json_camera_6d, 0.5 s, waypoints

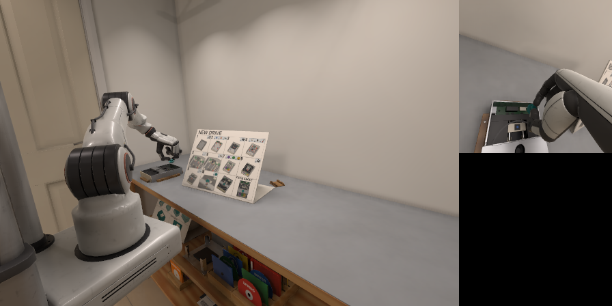R -334 45 1349, 10 94 32, 96 -18 20, 0, tips 24 50 155, 26 79 158, 9 63 92, -15 60 82, -31 59 74. Base. Camera 419, -7 -97 -23
{"arm": {"position": [-0.334, 0.045, 1.349], "rotation": [-0.247, -0.288, 0.925, 0.964, -0.175, 0.202], "gripper": 0.000, "thumb": [0.024, 0.050, 0.155], "index": [0.026, 0.079, 0.158], "middle": [0.009, 0.063, 0.092], "ring": [-0.015, 0.060, 0.082], "little": [-0.031, 0.059, 0.074]}, "base": [0.000, 0.000, 0.000]}

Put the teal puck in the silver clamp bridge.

{"arm": {"position": [-0.409, 0.074, 1.323], "rotation": [-0.382, -0.274, 0.883, 0.919, -0.212, 0.332], "gripper": 0.000, "thumb": [0.025, 0.054, 0.153], "index": [0.027, 0.075, 0.155], "middle": [0.009, 0.062, 0.093], "ring": [-0.015, 0.059, 0.082], "little": [-0.030, 0.058, 0.075]}, "base": [0.000, 0.000, 0.000]}
